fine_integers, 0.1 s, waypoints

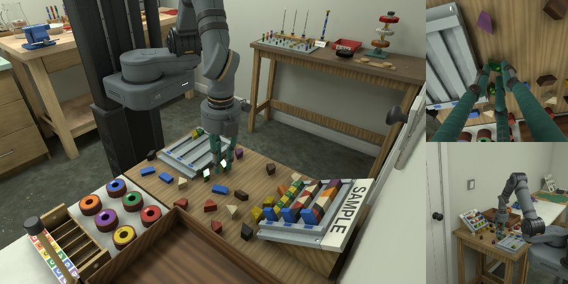R 473 -71 24, 2 0 -100, 86 52 2, 27. Base. Camera 829 -522 531, -52 61 -59, 76 64 -1
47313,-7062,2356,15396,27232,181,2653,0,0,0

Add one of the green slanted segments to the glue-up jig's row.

47337,-7072,4785,15384,27230,179,2174,-1,16,1
